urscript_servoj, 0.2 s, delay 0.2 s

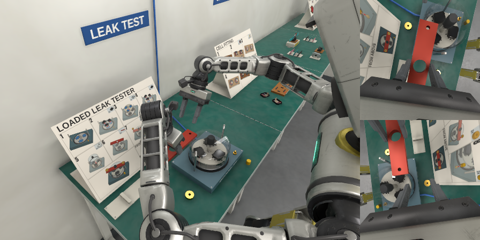R joints 89 40 -84 84 -74 77 -44, 520 -126 167, 4 43 -90, 100 -7 1, 50. L joints 73 21 -61 82 -94 94 -42, 491 29 155, -5 -37 -93, -99 15 0, 46. Torso joints 376. Base. Camera 208 467 708, 39 -66 -64, -86 -52 1
servoj([1.5531, 0.6964, -1.4579, 1.4588, -1.2995, 1.3381, -0.7610]) # right
rq_move(138) # right
servoj([1.2817, 0.3736, -1.0644, 1.4363, -1.6432, 1.6321, -0.7341]) # left
rq_move(149) # left
set_torso([0.376])
set_base([0.000, 0.000, 0.0000])

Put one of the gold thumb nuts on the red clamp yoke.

servoj([1.3883, 0.5749, -1.4839, 1.1863, -1.3097, 1.3024, -1.1472]) # right
servoj([1.3025, 0.2218, -1.0799, 1.5344, -1.6788, 1.6389, -0.4939]) # left
rq_move(173) # left
